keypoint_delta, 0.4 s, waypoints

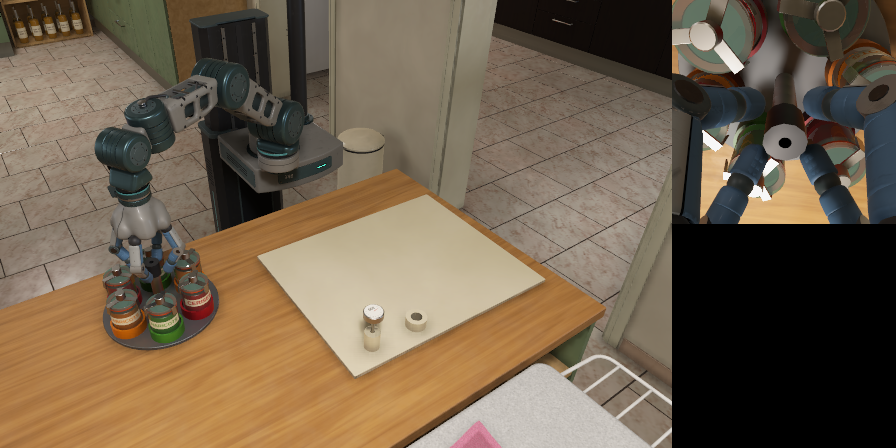R -368 726 869, 0 100 0, 100 0 -3, 43, tips 0 -31 157, 32 0 158, 0 31 158, -31 0 157. Base. Camera 847, 0 58 81, 100 0 0

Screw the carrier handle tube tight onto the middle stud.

R501499501522500465474501534t500506499i490500498m500490498r509500498 B500500500
